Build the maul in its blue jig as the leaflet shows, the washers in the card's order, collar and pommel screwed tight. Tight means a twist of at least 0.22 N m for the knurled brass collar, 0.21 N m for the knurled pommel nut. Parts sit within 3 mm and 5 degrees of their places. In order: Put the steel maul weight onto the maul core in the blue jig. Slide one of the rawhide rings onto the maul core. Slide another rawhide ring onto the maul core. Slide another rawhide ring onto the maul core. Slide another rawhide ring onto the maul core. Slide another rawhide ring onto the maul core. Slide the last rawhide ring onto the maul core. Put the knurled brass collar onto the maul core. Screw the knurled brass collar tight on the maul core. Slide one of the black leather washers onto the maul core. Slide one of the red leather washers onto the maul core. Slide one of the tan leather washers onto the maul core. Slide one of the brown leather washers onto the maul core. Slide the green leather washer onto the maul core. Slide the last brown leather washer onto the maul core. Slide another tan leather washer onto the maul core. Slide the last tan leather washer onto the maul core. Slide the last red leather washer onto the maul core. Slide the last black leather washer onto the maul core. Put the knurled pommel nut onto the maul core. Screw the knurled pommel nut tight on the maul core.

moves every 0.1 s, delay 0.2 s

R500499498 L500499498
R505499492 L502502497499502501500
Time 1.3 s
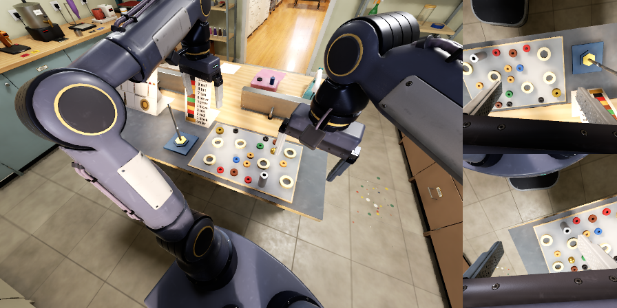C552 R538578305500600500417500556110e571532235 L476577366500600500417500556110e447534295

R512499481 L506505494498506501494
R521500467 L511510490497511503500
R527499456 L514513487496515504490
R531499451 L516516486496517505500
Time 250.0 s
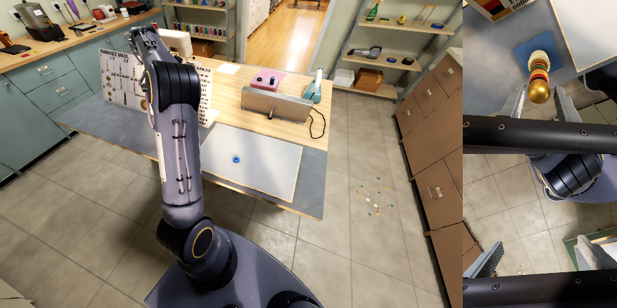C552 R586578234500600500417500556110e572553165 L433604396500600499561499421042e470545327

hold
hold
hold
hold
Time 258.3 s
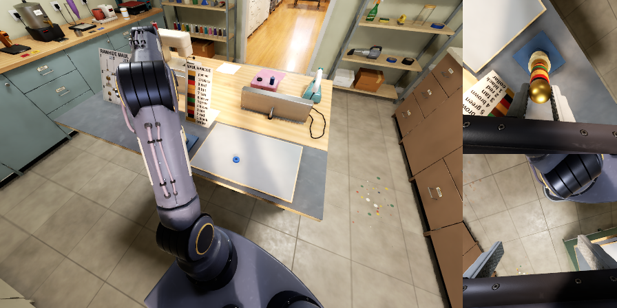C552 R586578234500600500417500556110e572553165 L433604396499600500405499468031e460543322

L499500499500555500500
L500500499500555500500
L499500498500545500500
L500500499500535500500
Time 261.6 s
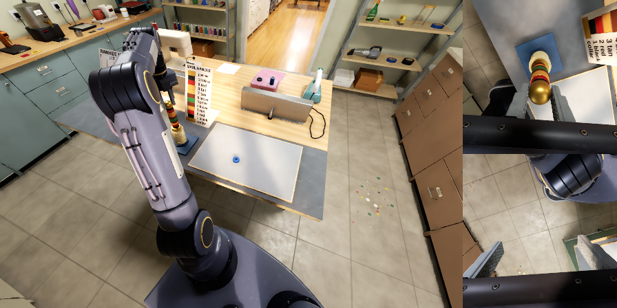C552 R586578234500600500417500556110e572553165 L433605396500600500576500565032e451543319

L500499498500502500500
hold
hold
L500499499500500500515
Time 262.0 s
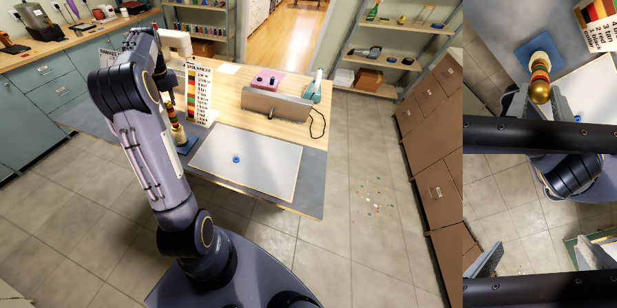C552 R586578234500600500417500556110e572553165 L433605396500600500585500553032e450543319

L500499499500500500510
hold
hold
L500500499500497500500
L500500499500478500500
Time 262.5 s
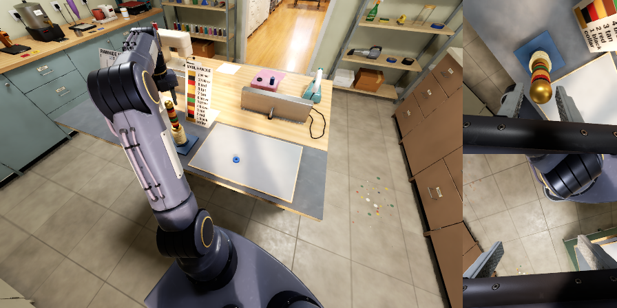C552 R586578234500600500417500556110e572553165 L434605396500600500585500553046e450543319

L500499499500458500500
L500499499500447500500
L500499499500444500500
L500500499500444500500e509500502
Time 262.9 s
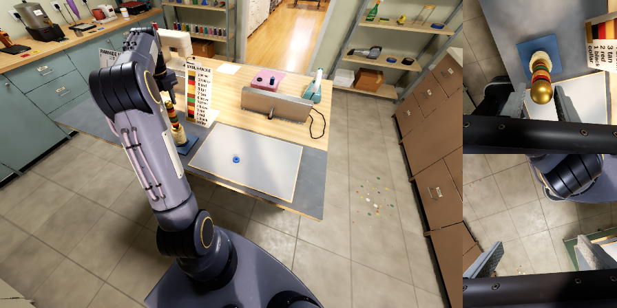C552 R586578234500600500417500556110e572553165 L433605396500600500558500581042e451543320

L500500500500447500500
L500499500500466500500
hold
hold
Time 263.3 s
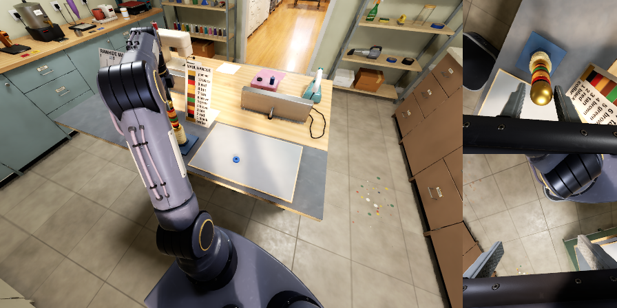C552 R586578234500600500417500556110e572553165 L434605396500600500487500599042e454543320

L500499499500500500460
hold
hold
L500500499
hold
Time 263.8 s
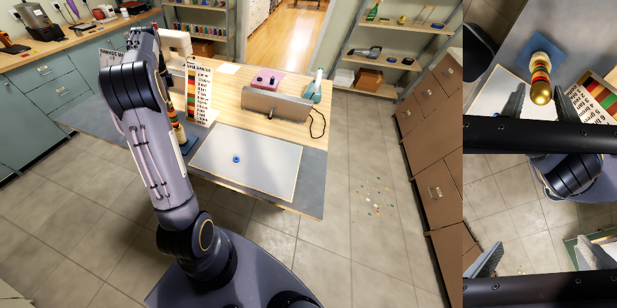C552 R586578234500600500417500556110e572553165 L433605396500600500482500598035e454543320

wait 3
L500500499500511500500
L500500499500521500500
L500500498500527500500
L501500498500527500500
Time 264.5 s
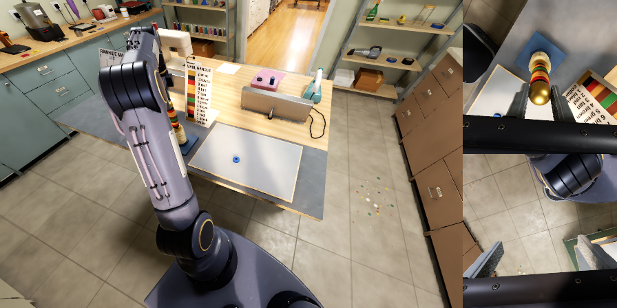C552 R586578234500600500417500556110e572553165 L433605396500600500486500599032e454543320

L501500498500521500500
L500500498499514500500
L499500499499510500500
L500500499500510500500
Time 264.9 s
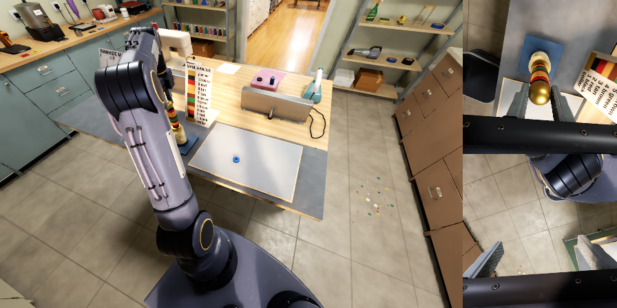C552 R586578234500600500417500556110e572553165 L434605396500600501521499598031e453543320

L500500498500510500500
L500500498500510500500
L500500498499510500500
L500499498499509500500
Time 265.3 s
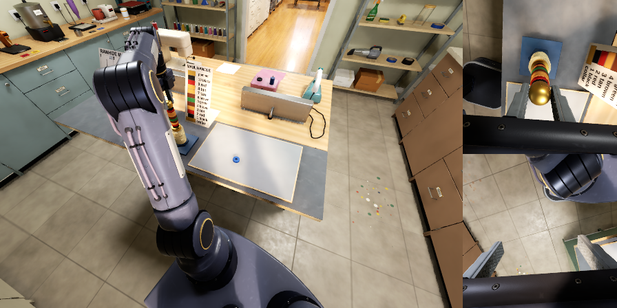C552 R586578234500600500417500556110e572553165 L433605396500600501533499594032e453543320

L500499498500509500500
L500499499500510500500
L500499499500510500500
L499499499500511500500
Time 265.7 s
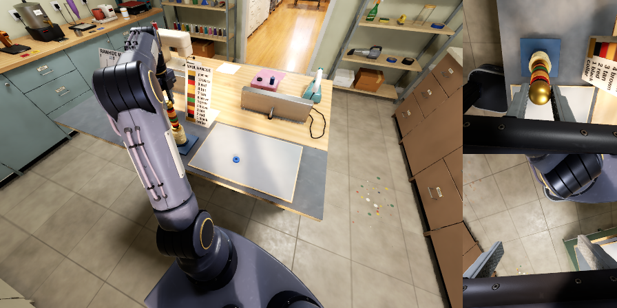C552 R586578234500600500417500556110e572553165 L433605396500600500544499590032e452543319

L500499498500516500500
L500499498500521500500
L500499498500515500500
hold
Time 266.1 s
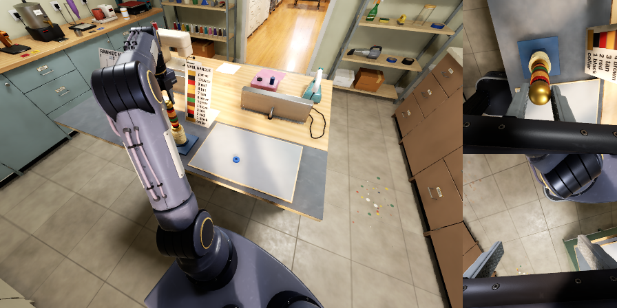C552 R586578234500600500417500556110e572553165 L433605396500600501559499581031e452543319

L500500499499502500500
hold
hold
L500500498500501500519
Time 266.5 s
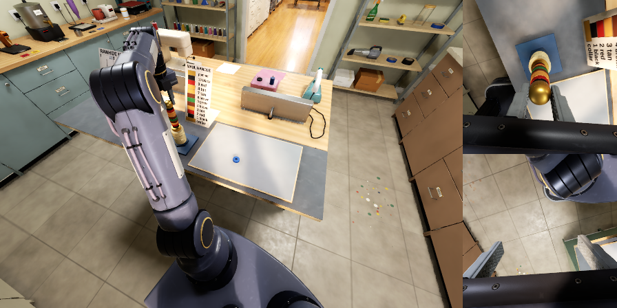C552 R586578234500600500417500556110e572553165 L433605396501600500569499572031e451543320

hold
hold
hold
hold
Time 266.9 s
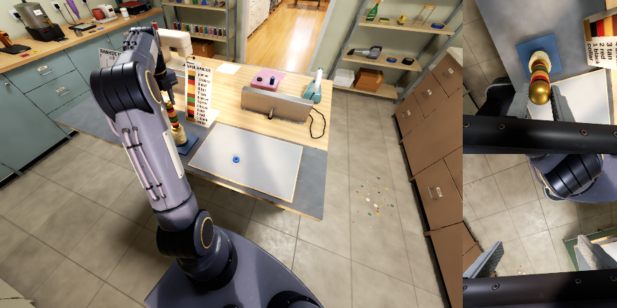C552 R586578234500600500417500556110e572553165 L433605396501600500569499572033e451543320

hold
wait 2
L500486499
L502474498500499500505
L512470491500496500500
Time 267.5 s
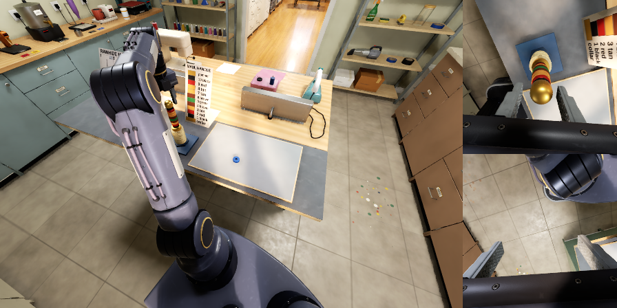C552 R586578234500600500417500556110e572553165 L434605396501600500570500572050e451543320

L524474483500493500511
L534484475500491500500
L540493471500490500509
L543497470500489500500
